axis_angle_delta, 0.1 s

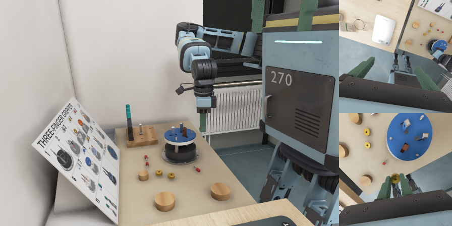R 341 -124 155, 0 0 -100, -39 -92 0, 24. L 334 184 484, 0 0 -100, 0 -100 0, 110. Base. Camera 663 553 473, -26 -91 -33, -96 29 -4

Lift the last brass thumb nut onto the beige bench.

right position: 1.8 2.2 -0.6; rotation: 0.02 0.00 -1.00 23.5; gripper: 1.8
left position: 0.0 0.0 0.1; rotation: -0.34 -0.91 -0.25 0.1
